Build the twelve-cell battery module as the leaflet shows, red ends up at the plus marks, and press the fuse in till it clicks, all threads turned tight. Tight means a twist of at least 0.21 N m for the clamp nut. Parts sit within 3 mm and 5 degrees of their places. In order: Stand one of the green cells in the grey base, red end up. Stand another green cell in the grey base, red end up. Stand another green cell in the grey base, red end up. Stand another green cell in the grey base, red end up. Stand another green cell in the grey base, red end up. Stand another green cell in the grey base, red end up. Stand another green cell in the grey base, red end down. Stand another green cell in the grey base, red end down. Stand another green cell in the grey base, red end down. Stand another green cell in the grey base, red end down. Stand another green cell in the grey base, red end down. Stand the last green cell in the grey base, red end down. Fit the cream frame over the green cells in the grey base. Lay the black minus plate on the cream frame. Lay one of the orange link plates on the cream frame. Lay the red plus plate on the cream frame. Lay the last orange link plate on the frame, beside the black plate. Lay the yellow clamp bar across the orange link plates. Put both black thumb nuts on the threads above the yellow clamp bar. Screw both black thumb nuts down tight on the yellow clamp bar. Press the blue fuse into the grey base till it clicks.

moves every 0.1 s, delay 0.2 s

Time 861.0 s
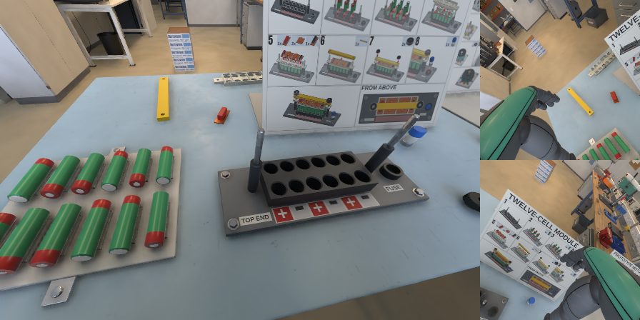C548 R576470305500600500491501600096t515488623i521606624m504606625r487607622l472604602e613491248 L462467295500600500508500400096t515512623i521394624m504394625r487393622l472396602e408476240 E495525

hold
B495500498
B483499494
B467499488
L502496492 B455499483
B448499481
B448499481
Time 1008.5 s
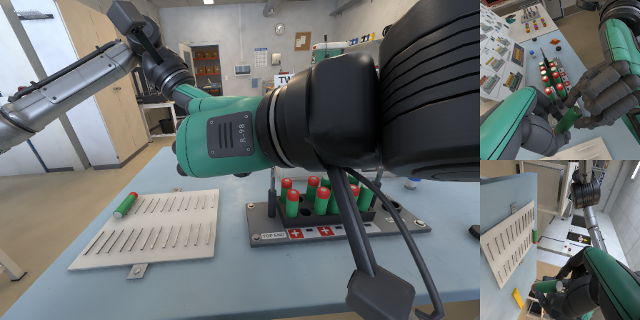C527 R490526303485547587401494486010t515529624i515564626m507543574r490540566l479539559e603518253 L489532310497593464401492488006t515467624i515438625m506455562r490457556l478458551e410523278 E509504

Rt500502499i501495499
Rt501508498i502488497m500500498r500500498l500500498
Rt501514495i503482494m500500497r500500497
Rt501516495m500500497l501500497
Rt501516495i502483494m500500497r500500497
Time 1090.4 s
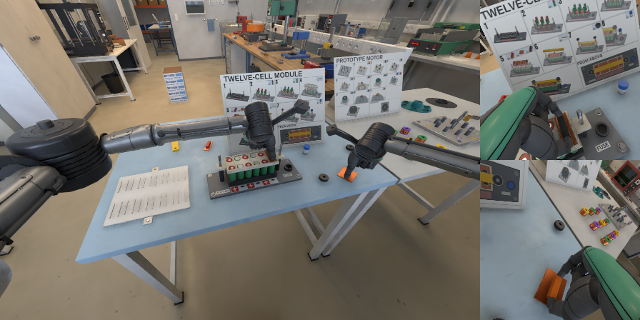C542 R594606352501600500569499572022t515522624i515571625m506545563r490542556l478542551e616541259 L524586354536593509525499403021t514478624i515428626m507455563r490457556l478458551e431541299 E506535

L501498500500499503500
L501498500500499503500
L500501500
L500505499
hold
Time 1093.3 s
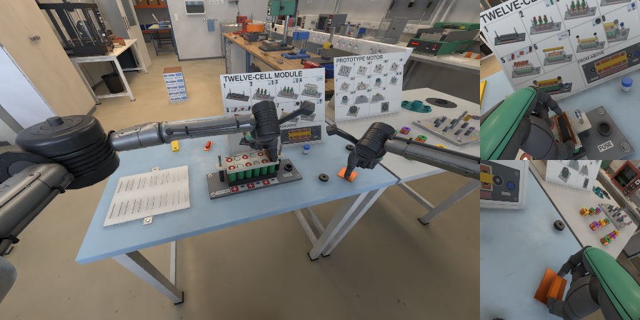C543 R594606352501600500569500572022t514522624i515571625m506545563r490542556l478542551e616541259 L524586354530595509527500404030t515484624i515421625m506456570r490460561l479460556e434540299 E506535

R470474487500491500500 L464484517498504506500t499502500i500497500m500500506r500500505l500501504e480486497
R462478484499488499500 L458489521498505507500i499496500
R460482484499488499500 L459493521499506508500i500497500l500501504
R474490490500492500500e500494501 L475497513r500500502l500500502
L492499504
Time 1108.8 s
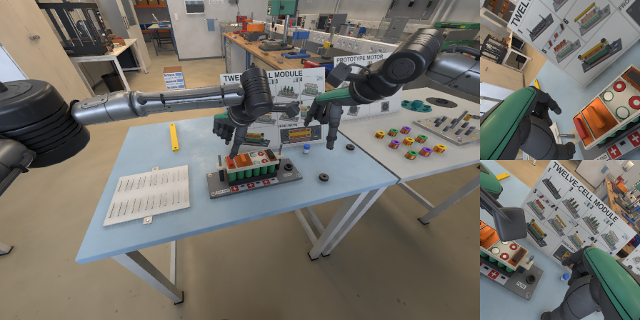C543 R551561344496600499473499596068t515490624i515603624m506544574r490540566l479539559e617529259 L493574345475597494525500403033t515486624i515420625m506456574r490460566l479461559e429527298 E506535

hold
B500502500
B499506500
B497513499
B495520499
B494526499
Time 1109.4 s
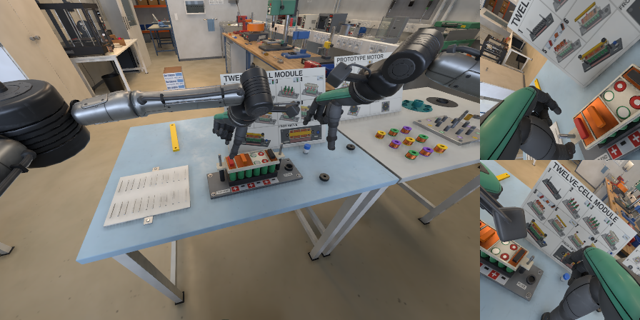C543 R551562344495600499473499596072t515488623i515606624m506544574r490540566l479539559e616529259 L492574345475597493525500403033t515486624i515420625m506456574r490460566l479461559e428527298 E506535

B493532499
B492538499
B491543498
B490547498
B488551498
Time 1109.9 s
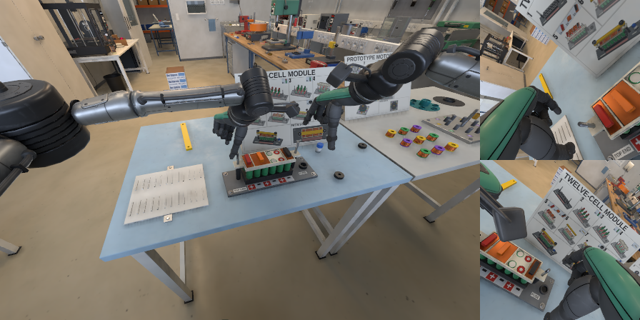C543 R551562344495600499473499596072t515488623i515606624m506544574r490540566l479539559e616529259 L492574345475597494525500403033t515486624i515420625m506456574r490460566l479461559e428527298 E506535

B488554498
B488557498
B487558498
B487559497
B487559497
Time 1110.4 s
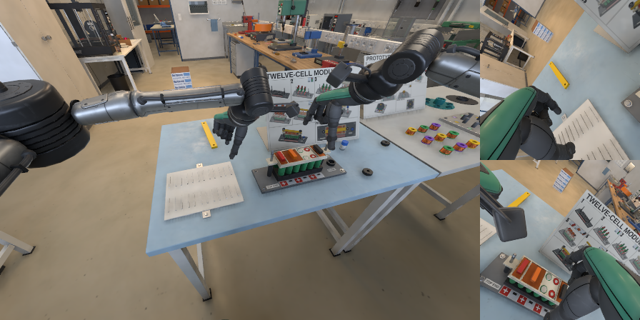C543 R551561344496600500473499596072t515488623i515606624m506544574r490540566l479539559e616529259 L493574345475597494525500403033t515486624i515420625m506456574r490460566l479461559e429527298 E506535

B487557498
B488555498
B489553498
B489549498
B490545499
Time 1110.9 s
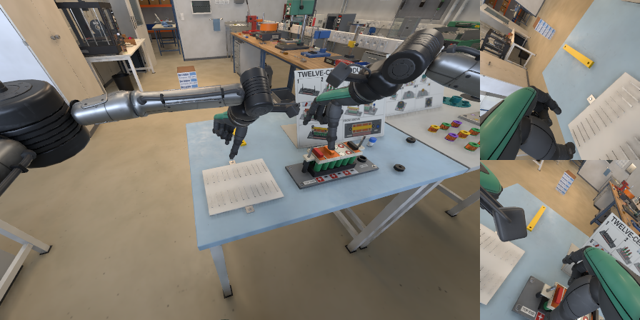C543 R551561344496600500473499596072t515488623i515606624m506544574r490540566l479539559e617529259 L493574345475597494526500403033t515486624i515420625m506456574r490460566l479461559e429527298 E506535

B491541499
B492535498
B494529498
B495523499
B496516500
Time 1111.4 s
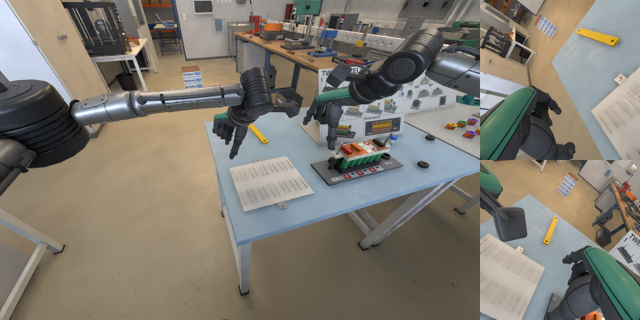C543 R551561344496600500473499596072t515488623i515606624m506544574r490540566l479539559e617529259 L493574345475597494525500403033t515486624i515420625m506456574r490460566l479461559e429527298 E506535

B498509500
hold
B500503498
B501505495
B501509492
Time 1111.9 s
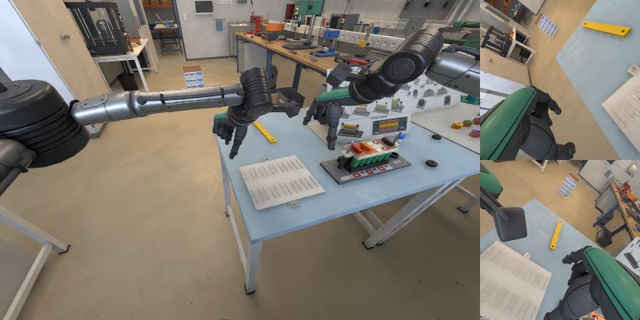C543 R551561344496600500473499596072t515488623i515606624m506544574r490540566l479539559e617529259 L493574345475597494525500403033t515486624i515420625m506456574r490460566l479461559e429527298 E506535

B501513490
B502517487
B503520484
B503523481
B503527478
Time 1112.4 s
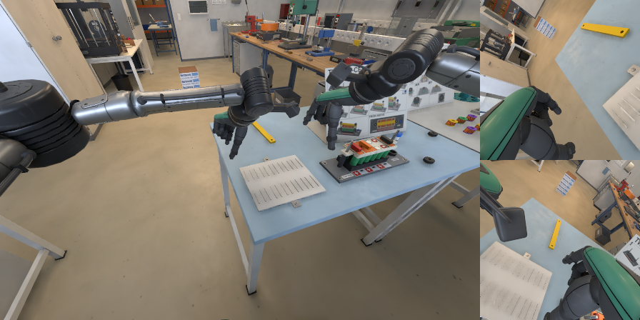C543 R551561344496600500473499596072t515488623i515606624m506544574r490540566l479539559e617529259 L493574345475597494525500403033t515486624i515420625m506456574r490460566l479461559e429527298 E506535

B504530475
B505533473
B505536470
B505540468
B506543466
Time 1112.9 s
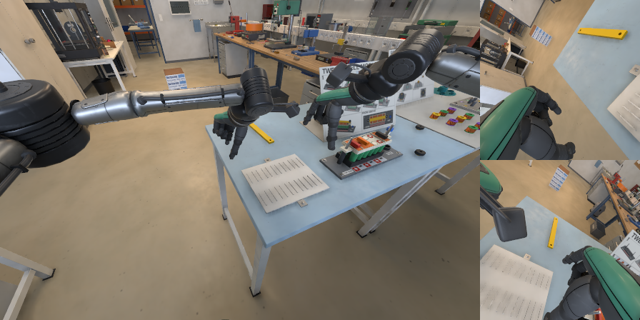C542 R551561344496600500473499596072t515488623i515606624m506544574r490540566l479539559e617529259 L493574345475597494525500403033t515486624i515420625m506456574r490460566l479461559e429527298 E506535

B507546463
B507548460
B507551458
B508554457
B508556455
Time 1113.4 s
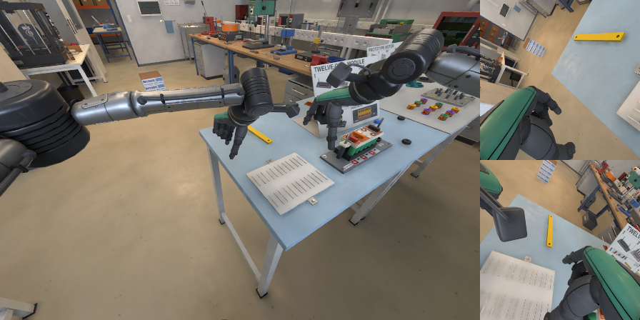C543 R551561344496600500473499596072t515488623i515606624m506544574r490540566l479539559e617529259 L493574345475597494525500403033t515486624i515420625m506456574r490460566l479461559e429527298 E506535

B509558453
B509560451
B510562449
B510564447
B510567446
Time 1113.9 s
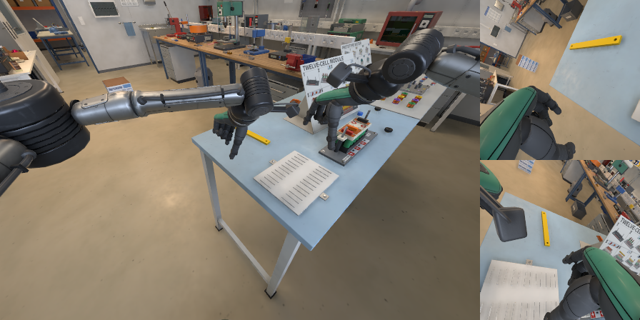C543 R551561344496600500473499596072t515488623i515606624m506544574r490540566l479539559e617529259 L493574345475597494525500403033t515486624i515420625m506456574r490460566l479461559e429527298 E506535

B511568445
B511569444
B511570443
B512572441
B512573440
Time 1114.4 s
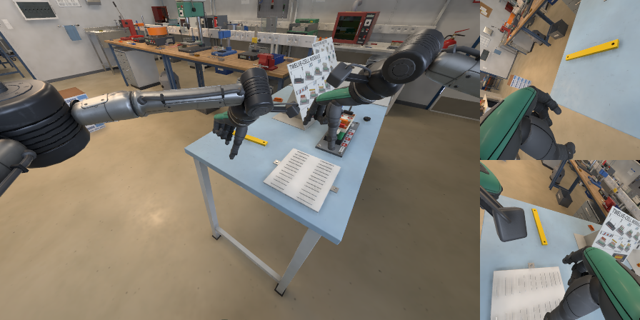C542 R551561344496600500473499596072t515488623i515606624m506544574r490540566l479539559e617529259 L493574346475597494526500403033t515486624i515420625m506456574r490460566l479461559e429527298 E506535

B512574440
B512574440
B512575439
B512575439
B512575439
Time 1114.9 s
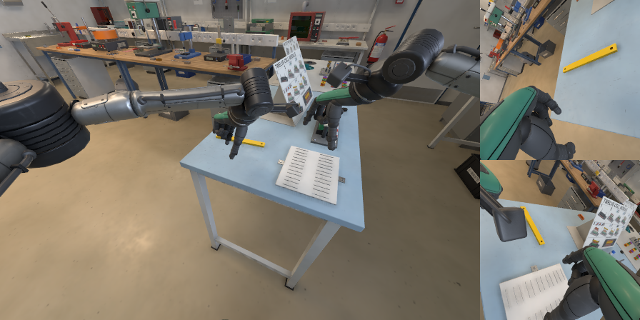C542 R551561344496600500473499596072t515488623i515606624m506544574r490540566l479539559e617529259 L493574346475597494525500403033t515486624i515420625m506456574r490460566l479461559e429527299 E506535

B512575439
B513575439
B513575439
B512574440
B512573440
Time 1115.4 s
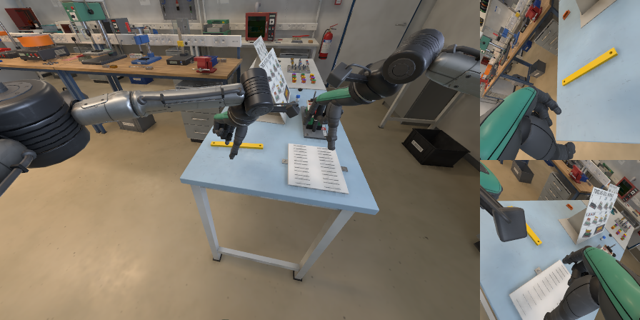C542 R551561344496600500473499596072t515488623i515606624m506544574r490540566l479539559e617529259 L493574346475597494525500403033t515486624i515420625m506456574r490460566l479461559e429527299 E506535

B512573441
B511572441
B511571442
B511569444
B511568445
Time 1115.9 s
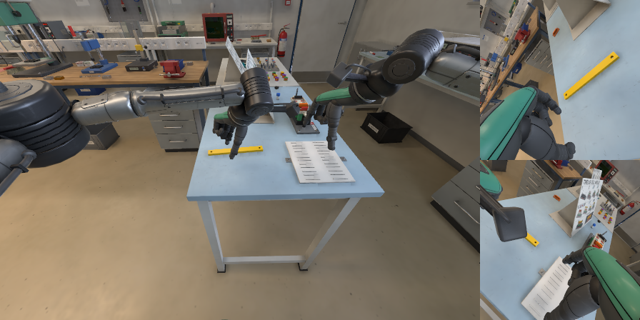C543 R551561344496600500473499596072t515488623i515606624m506544574r490540566l479539559e617529259 L493574345475597494525500403033t515486624i515420625m506456574r490460566l479461559e429527298 E506535

B511566446
B510565447
B509563449
B509561451
B509558453
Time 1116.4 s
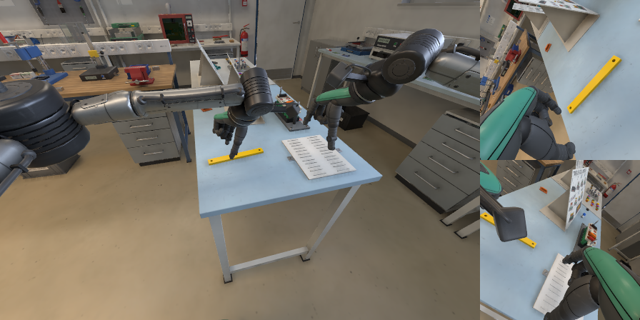C543 R551561344496600500473499596072t515488623i515606624m506544574r490540566l479539559e617529259 L493574345475597494525500403033t515486624i515420625m506456574r490460566l479461559e429527298 E506535

B509556454
B508554456
B507551458
B507548461
B507546463
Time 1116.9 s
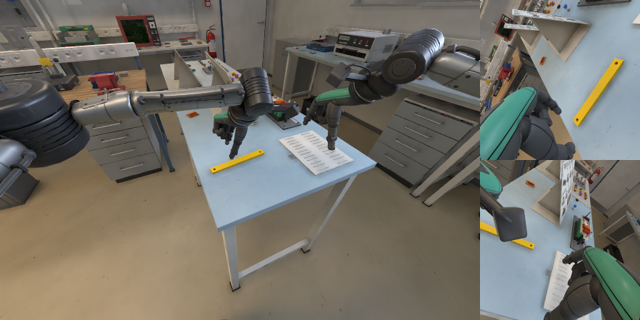C543 R551561344496600500473499596072t515488623i515606624m506544574r490540566l479539559e617529259 L493574345475597493525500403033t515486624i515420625m506456574r490460566l479461559e429527298 E506535

B506543465
B505540467
B505537470
B505534473
B504531475
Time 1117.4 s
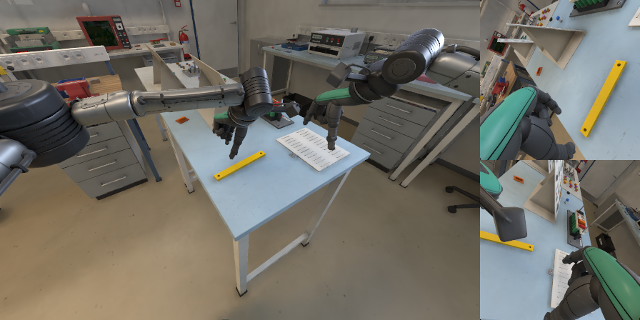C543 R551561344496600499473499596072t515488623i515606624m506544574r490540566l479539559e617529259 L493574345475597493525500403033t515486624i515420625m506456574r490460566l479461559e429527298 E506535

B503527478
B503524481
B503521483
B502517486
B501513489
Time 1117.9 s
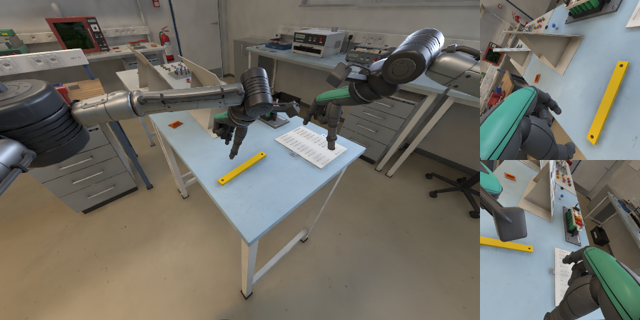C543 R551561344496600500473499596072t515488623i515606624m506544574r490540566l479539559e617529259 L493574345475597494526500403033t515486624i515420625m506456574r490460566l479461559e429527298 E506535

B501510492
B501507495
hold
B501504496
B502512491
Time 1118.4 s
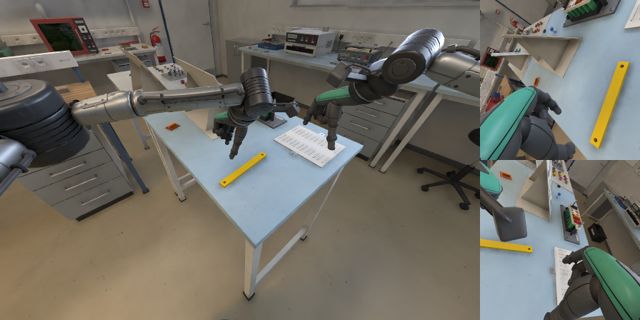C543 R551561344496600500473499596072t515488623i515606624m506544574r490540566l479539559e617529259 L493574345475597494525500403033t515486624i515420625m506456574r490460566l479461559e429527298 E506535

B503523484
B505533477
B507542471
B509550465
B510556460
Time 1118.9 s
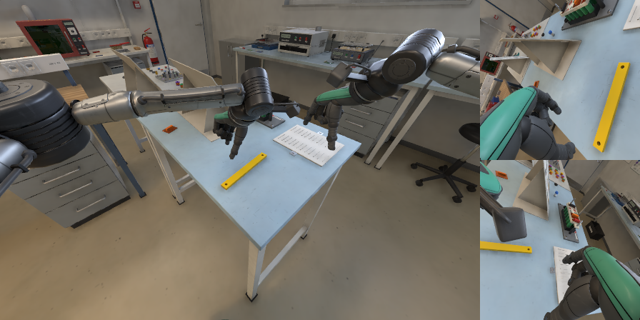C542 R551561344495600500473499596072t515488623i515606624m506544574r490540566l479539559e616529259 L492574345475596494525500403033t515486624i515420625m506456574r490460566l479461559e428527299 E506535

B511561456
B512564454
B513566453
B513566454
B512564455
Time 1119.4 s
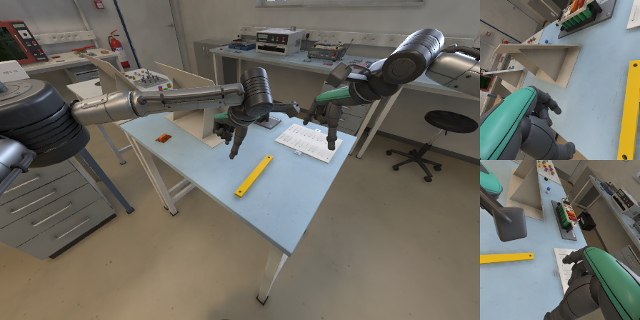C542 R551561344496600500473499596072t515488623i515606624m506544574r490540566l479539559e616529259 L493574345475597494525500403033t515486624i515420625m506456574r490460566l479461559e429527298 E506535

B511560457
B510554461
B508548466
B506540472
B505531478
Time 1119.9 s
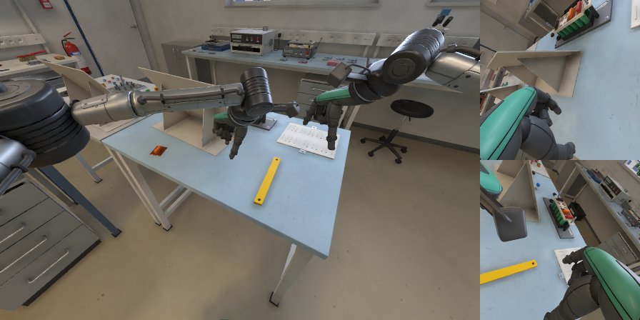C543 R551561344496600500473499596072t515488623i515606624m506544574r490540566l479539559e617529259 L493574345475597494526500403033t515486624i515420625m506456574r490460566l479461559e429527298 E506535

B504521485
B502510493
hold
hold
hold
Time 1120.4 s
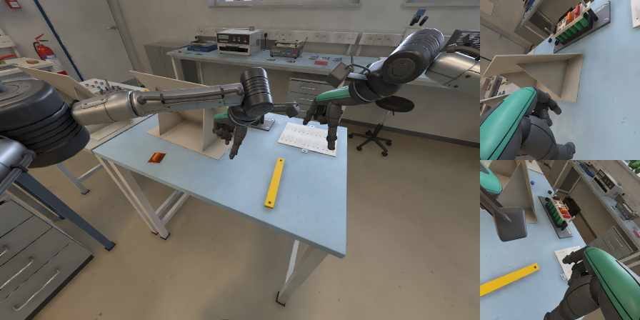C543 R551561344496600499473500596072t515488623i515606624m506544574r490540566l479539559e618529259 L493575345475597493526500403033t515486624i515420625m506456574r490460566l479461559e430527298 E506535

hold
hold
hold
hold
R498506500500496500500t500503501i500499500 L490502503500501499500
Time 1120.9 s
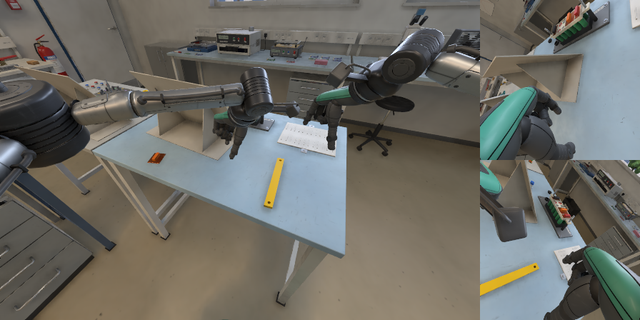C543 R551561344496600499473499596072t515488623i515606624m506544574r490540566l479539559e617529259 L493574345475597494525500403033t515486624i515420625m506456574r490460566l479461559e429527298 E506535

R493512500500491500500t500509502i500494502 L478505508500503498500
R488519501501486499500t500514501i500489501 L466508512500505497500
R486523501501483499500t500513501i500485499 L458510515500506496500
R486526501500482499500i500488496 L454511517500506495500e457506480
R486526501500481499500i499490489 L453511517501506495500e458505477
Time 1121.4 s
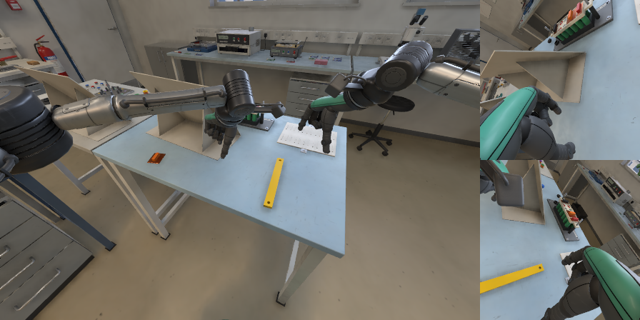C543 R548566345496600499461499592062t515495624i515600625m506544574r490540566l479539559e616531260 L484576349477597495521500402033t515486624i515420625m506456574r490460566l479461559e420529296 E506535

R486526501501481500500t500500497i501488484 L453511516501507495500e461506475
R486527501501481500500t500504493i501489487 L453512516500507495500e466507475
R486526501501481499500t500509486i501492493 L453511517500506495500e470506475
R486527501501482499500t500511484i500498499 L452511517501506495500e475505477
R486526501501482500500t501510488i500498500 L452511517501507496500
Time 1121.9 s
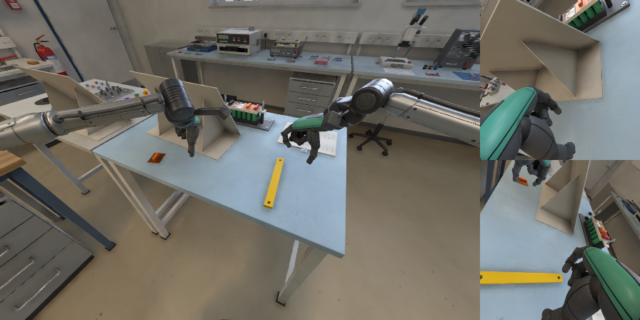C543 R540581345498600499431499573040t515505623i516577609m506544574r490540566l479539559e613538264 L459583358485599497509499400033t515486624i515420625m506456574r490460566l479461559e399532283 E506535

R486525501501481500500t499500501i500497499 L453511517501507496500
R486525501500481499500t500501502i501495498m500500499r500500499l500500499 L453511517501506495500
R487525501500483499500t500502498i500499500m500500501r500500501l500500501 L453511517500506495500
R491524501501488500500t501502495i500502501l500500501e488509508 L455511517500506495500
R495522500501493500500m500500501r500500501l500500501 L459512516501506496500
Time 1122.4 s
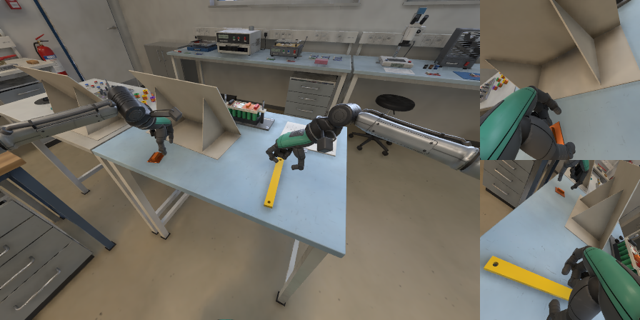C543 R533595345500600499410500544027t515515611i517571607m506544574r490540565l479539559e606545270 L434589367493600499496499400033t515486624i515420625m506456574r490460566l479461559e388535272 E506535

R499513500t501502499i500501500 L471513510501504497500
R500505499t500503500 L485515504
L494509502
L499503501
R500499500
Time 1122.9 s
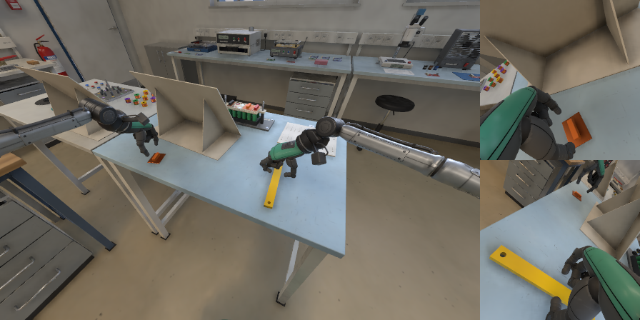C543 R530604346500600500406500533024t517520607i517573608m506544575r490540566l478539560e602549272 L416597374500600500488500401033t515486624i515420625m506456574r490460566l479461559e387538269 E506535

hold
hold
hold
R499509500500499500500 L501509501501501500500
R497518499500498500500 L501518502501502500500
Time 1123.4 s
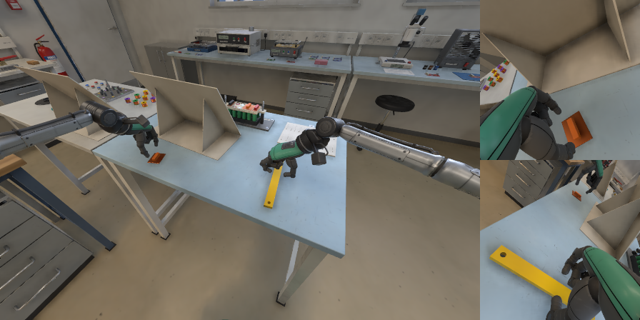C543 R530604346500600500406500533023t516521607i517573608m506544575r490540566l478539560e602549272 L416597374500600500488500401033t515486624i515420625m506456574r490460566l479461559e387538270 E506535

R498520499499498500500 L501520501
R499515500 L501515501
R500509500 L500508500
L500502500
Rt500499500
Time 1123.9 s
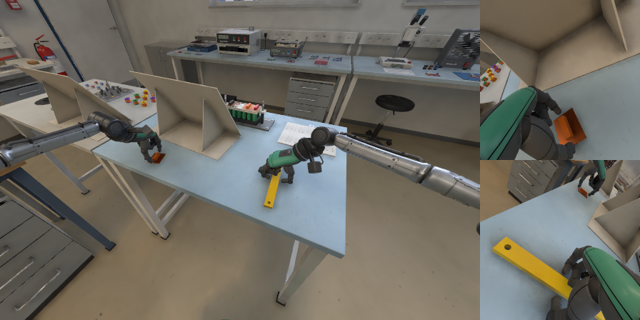C543 R529612345500600499405500531023t516521607i517573607m506544575r490540566l478539560e600552272 L416606375500600500486500401033t515486624i515420625m506456574r490460566l479461559e388541270 E506535

Rt500501499i500497499m500500499r500500499l501500499 Lt500498500i500503500
Rt501504499i501494499m500500497r500500497l501500497 Lt500495500i500505500
Rt501507498i501492498 Li500505500
Rt501508499i501493499m500500497r500500497l501500497 Lt500496500i500505500
Rt501506499i501494499m500500497r500500497l501501497 Lt500496500i500505500
Rt500505499m500500497 Li500505500
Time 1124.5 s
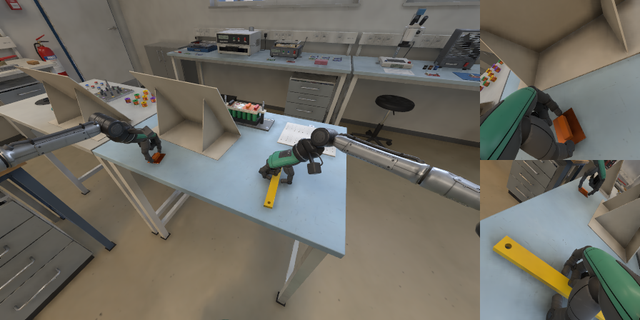C543 R529612346500600499405500531017t517524605i517567606m506544572r490540564l479539558e600553273 L416606375500600501486501401027t515483624i515424625m506456574r490460566l479461559e388541271 E506535

Rt501505499i501495499m500500497r500500497l500500498 Lt500496500i500505500
Rt501506498i501494498m500500497r500500497l500500498 Lt500498500
Rt501507498i501493498m500500497l500500498 Lt500492499i501509498m500500498r500500498l500500498
Rt500507498i501492498m500500497r500501497l500501498 Lt501487498i502514497m500500497r500500497
Rm500500497l500501498 Lt501486497m500500497l501500497
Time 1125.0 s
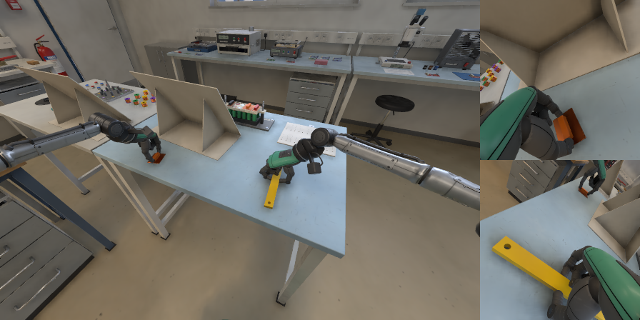C543 R529612346500600499405500531012t518528606i518565607m506544568r490540560l479539554e600553273 L416606375500600501486501401023t515480624i515428626m506456574r490460566l479461559e388541271 E506535

Ri501492497 Lt501484497i502515497m500500497r500500497
Lm500500497r500500497l501499498
Rm500501499r500501499l500501499 Lm500500497l500500498
Lm500500497r500500497l500500498
R500499500 L500498499
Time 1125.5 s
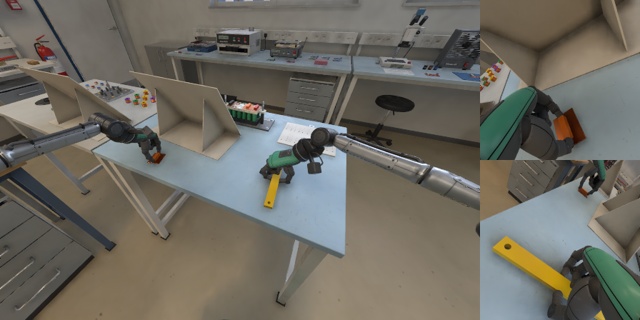C543 R529612346500600499405500531011t517528606i518565607m506544564r490541557l478541551e600553273 L416606375500600501487501401021t515479624i515429626m506456570r490460562l479460556e388541271 E506535

R500489499r499502499 L501489497m500500497r500499497l500499498
R500475498 L503478494
R500462495 L507472482m500500497l500499498
R499454491e510479497 L512473469t502485497m500499498r499499498e485487478
R499449487e511476496 L515476460
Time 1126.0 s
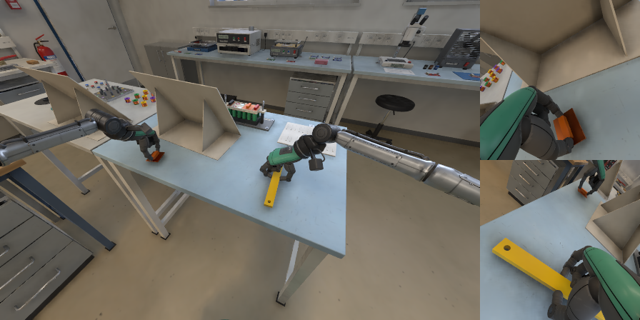C543 R529607345500600499405500531012t517528606i518565607m506545563r490543556l478542551e601551272 L417601373500600501487501401021t515479624i515429626m506456565r491459558l479459553e387540269 E506535

R499448485 L517479456
R498448486 L517481455
R498448487500500500500 L517482455m500499499r500498499l500499499
R498449486 L517482456
R499452487e503479498 L516482459
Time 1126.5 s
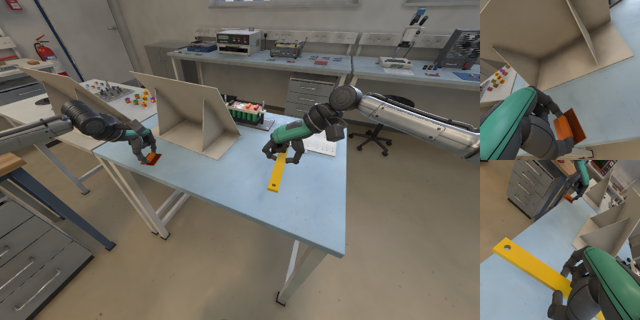C543 R529581339500600500405500531012t517528606i518565607m506545563r489543556l478542551e606540270 L424589353500600502487502401022t515479624i515429626m506455563r490458556l478459552e378535254 E506535

R499462490 L513486467
R499473493 L509490477
R500487496 L505496488
R500495499
hold
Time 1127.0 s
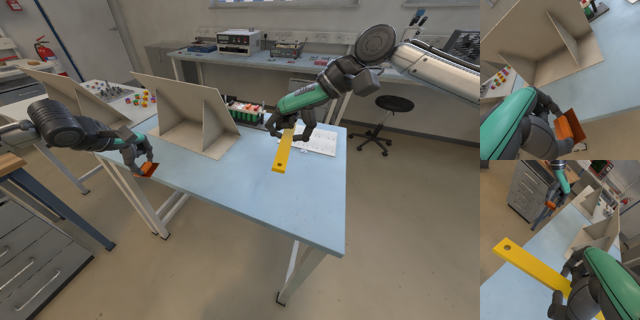C542 R528559333500600500405500531012t517528606i518565607m506545563r489543556l478542551e608532270 L432581334500600502487502401022t516479624i515429626m506454563r490457555l478458551e375533243 E506535

L500499500
hold
hold
B500499501
B499495505
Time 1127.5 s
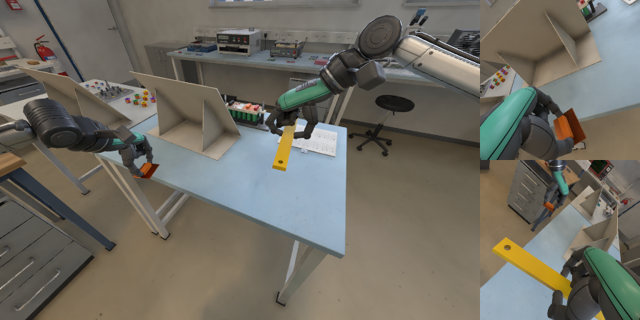C543 R528558333500600500405500531012t517528606i518565607m506545563r489543556l478542551e608531269 L432581333500600501487501401022t516479624i515429626m506454563r490457555l478458551e375533242 E506535

B498489511
B497482517
B496476523
B495471529
B494466534
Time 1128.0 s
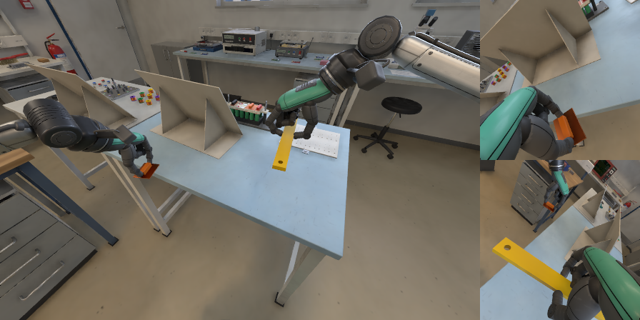C543 R528558333500600500405500531012t517528606i518565607m506545563r489543556l478542551e608531269 L433581333500600501486501401022t516479624i515429626m506454563r490457555l478458551e374533243 E506535

B493461538
B493456543
B493452547
B492449550
B492446553
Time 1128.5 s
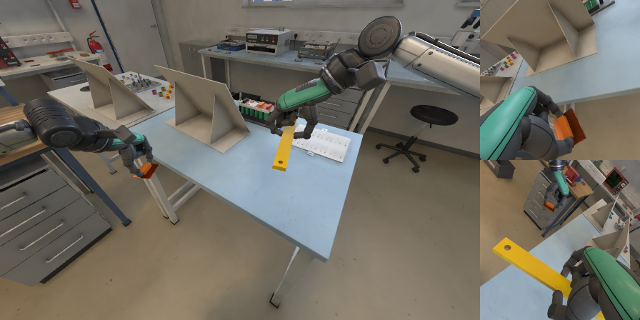C542 R528558333500600500405500531012t517528606i518565607m506545563r489543556l478542551e607531268 L432581333500600501487501401022t516479624i515429626m506454563r490457555l478458551e373533245 E506535

B492443555
B491442557
B491441558
B492440558
B492441558
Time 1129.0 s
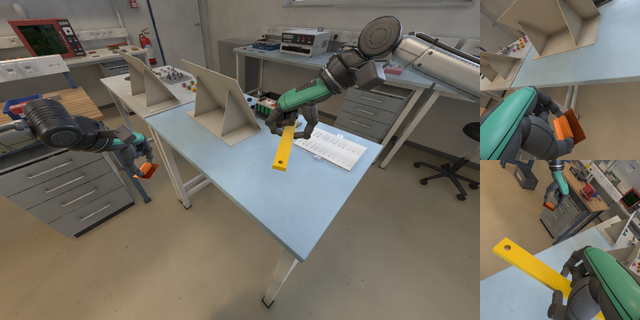C543 R528558333500600500405500531012t517528606i518565607m506545563r489543556l478542551e606531268 L432581333500600501486501401022t516479624i515429626m506454563r490457555l478458551e372533246 E506535

B491442557
B491443555
B492445553
B492448551
B492452548
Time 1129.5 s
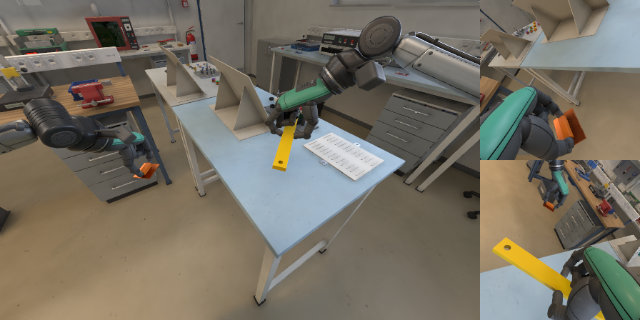C542 R528558333500600500405500531012t517528606i518565607m506545563r489543556l478542551e606531268 L432581333500600501486501401022t516479624i515429626m506454563r490457555l478458551e372533246 E506535

B493456544
B494460539
B494465534
B495470529
B496475524
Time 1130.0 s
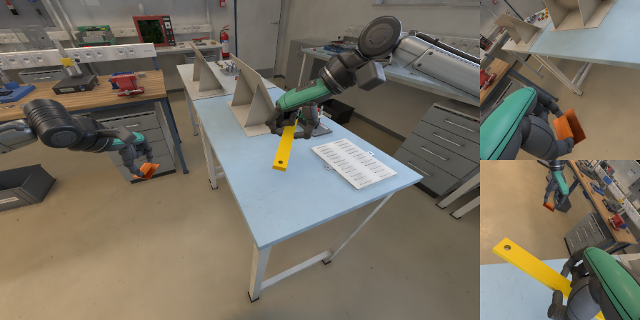C542 R528558333500600500405500531012t517528606i518565607m506545563r489543556l478542551e607531269 L432581333500600501486501401022t516479624i515429626m506454563r490457555l478458551e373533244 E506535

B497481518
B497488512
B499494506
B500498502
B500497502
